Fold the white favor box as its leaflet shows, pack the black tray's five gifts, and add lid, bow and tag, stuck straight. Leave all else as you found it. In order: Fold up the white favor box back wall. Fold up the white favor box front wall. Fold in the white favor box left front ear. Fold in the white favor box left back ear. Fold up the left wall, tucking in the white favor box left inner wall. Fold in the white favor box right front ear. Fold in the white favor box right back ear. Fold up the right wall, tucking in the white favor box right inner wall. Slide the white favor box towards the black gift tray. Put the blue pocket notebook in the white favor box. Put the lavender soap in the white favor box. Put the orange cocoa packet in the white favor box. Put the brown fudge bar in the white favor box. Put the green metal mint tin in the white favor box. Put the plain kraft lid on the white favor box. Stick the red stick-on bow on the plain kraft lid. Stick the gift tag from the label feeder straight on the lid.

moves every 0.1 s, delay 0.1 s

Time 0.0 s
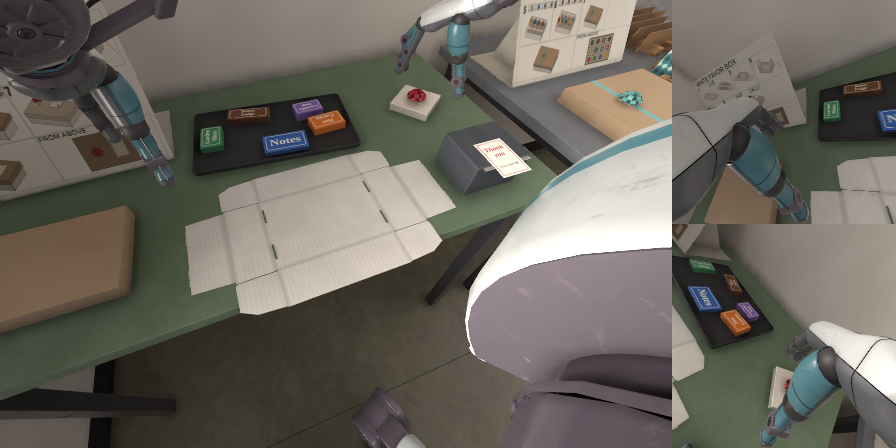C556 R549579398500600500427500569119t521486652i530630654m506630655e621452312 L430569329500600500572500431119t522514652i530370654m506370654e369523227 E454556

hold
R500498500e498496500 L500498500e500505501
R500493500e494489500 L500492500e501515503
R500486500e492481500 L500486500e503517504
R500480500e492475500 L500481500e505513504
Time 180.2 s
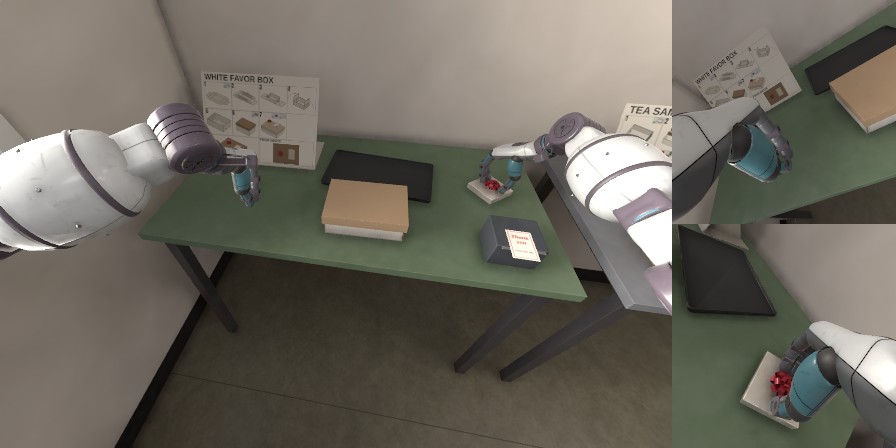C547 R628641430500600501452500588046t521524653i530589654m506590654e630583298 L448613377500600500495500400000t521450653i530436655m506437653e355573281 E500547

Rt501509499i500494499m500497500
Ri500493499
R500499500 Li500503499
R500496500m500497499
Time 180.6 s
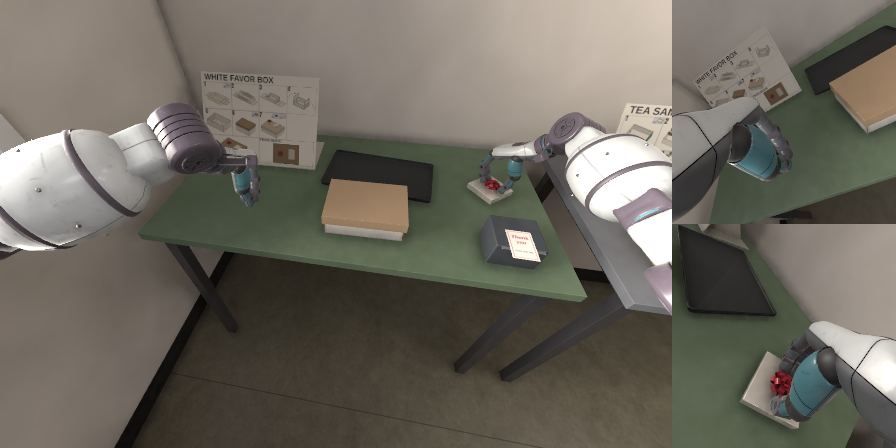C547 R628641430500600501452500588045t521524653i530589655m506589654e630583298 L448613377500600500495500400000t521450653i530435655m506437653e355573281 E500547

R500488500 Li500502499
R500479500e507490499 Lt500498499
R498470499
R495462499500501500500
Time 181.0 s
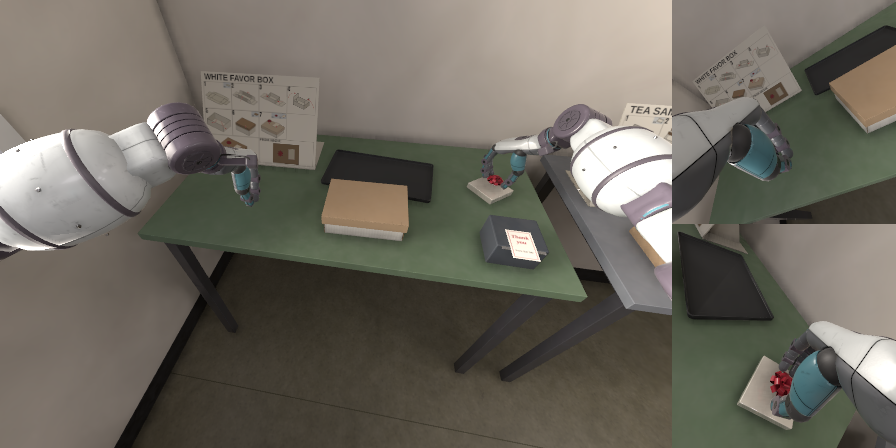C547 R628634430501600501453500588045t521524653i530589655m506589654e631581297 L448613377500600500495500400000t521450653i530435655m506437653e355573281 E500547

R485465497500503500500
R471473494500504500500
R457485490499506501500
R447492487499508501500e508505489
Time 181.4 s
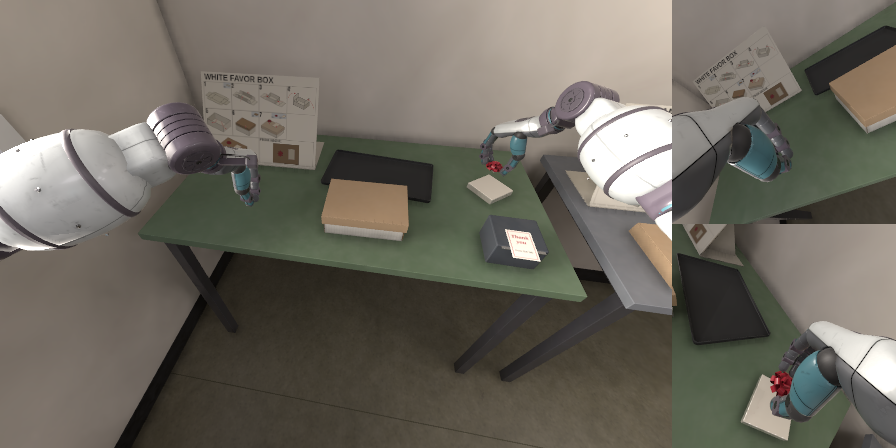C547 R619621428501600501457500590045t521524653i530589655m506589654e636578294 L448613377500600500495500400000t521450653i530435654m506437653e355573281 E500547

R441497486500509500500e505506491
R440497487500509500500e501507495
R441497486500509501500e496508500 Li500503499
R440498486500509501500e492509503
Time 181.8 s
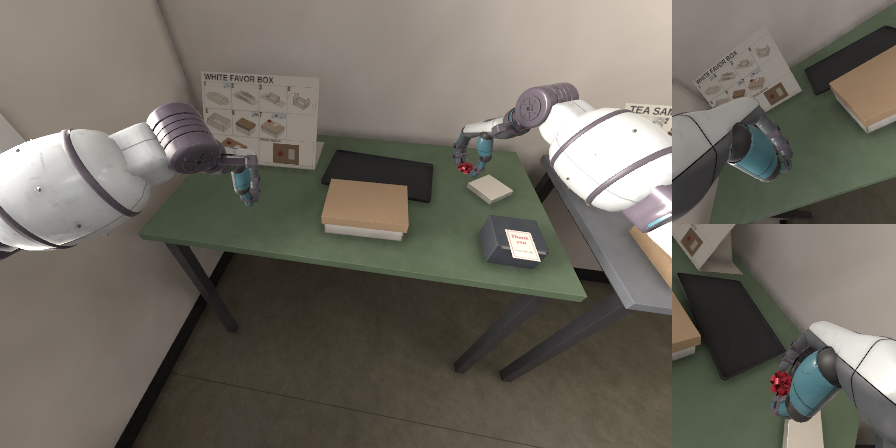C547 R593619422501600500470500595045t521524653i530589655m506589654e638580291 L448613377500600500495500400000t521450653i530435654m506437653e355573281 E500547

R440496486500509501500e488508508
R440497486499509500500e485510511
R440497486499509500500e481510514
R439497486500509500500e477510516
